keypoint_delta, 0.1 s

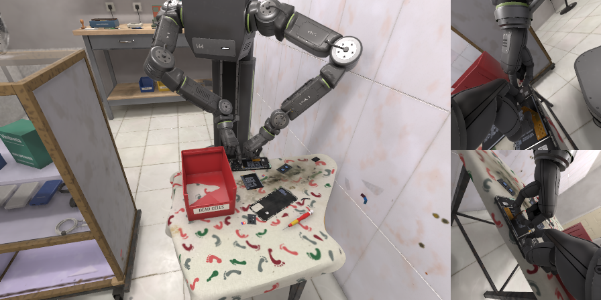R 24 552 769, -11 99 -8, 47 -2 -88, 0, tips 28 66 79, 24 97 100, 4 34 54, -8 31 49, -18 32 46. L 106 544 743, 0 100 0, 98 -1 21, 0, tips 13 -29 91, 17 -37 89, 6 -38 53, -9 -36 47, -19 -35 43. Camera 1127, 0 56 83, 100 0 0

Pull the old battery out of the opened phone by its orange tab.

R502506498496499503496500503t500500500i501491503m500500500r500500500l500500500 L500498500499499499499499499t505474479i507521472m500500500r500501500l500500500
